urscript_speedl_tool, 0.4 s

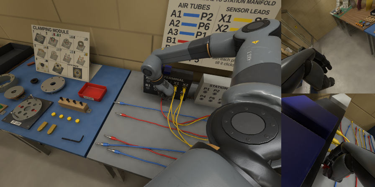R 120 560 485, -14 98 16, 93 18 -31, 7, tips 16 35 123, 25 60 124, 6 58 124, -13 40 60. L -541 104 -218, -1 100 0, 99 1 -14, 22, tips 16 -28 124, 25 -66 124, 6 -66 124, -13 -40 66. Base. Head -35 48. Camera 613, 0 74 67, 100 0 0

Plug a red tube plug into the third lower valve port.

speedl(in_tool([0.024, -0.002, 0.001, 0.00, 0.00, 0.00]), a=5) # right
rq_move(255) # right
set_thumb([0.000, 0.000, 0.000]) # right
set_index([0.000, 0.000, 0.000]) # right
set_middle([0.000, 0.000, 0.000]) # right
set_ring([0.000, 0.003, -0.006]) # right
speedl(in_tool([0.000, 0.000, 0.000, 0.00, 0.00, 0.00]), a=5) # left
rq_move(196) # left
set_thumb([0.000, 0.000, 0.000]) # left
set_index([0.000, 0.000, 0.000]) # left
set_middle([0.000, 0.000, 0.000]) # left
set_ring([0.000, 0.000, 0.000]) # left
set_base([0.000, 0.000, 0.000])
set_head([0.00, 0.00])
